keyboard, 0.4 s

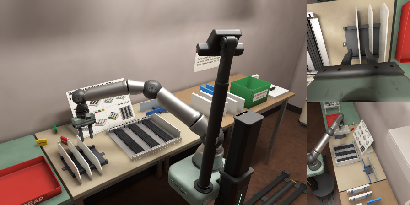R -316 775 1107, 12 98 -15, -79 0 -61, 40. Base. Camera 917, 2 45 89, 100 -5 0

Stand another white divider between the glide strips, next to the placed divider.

> f6
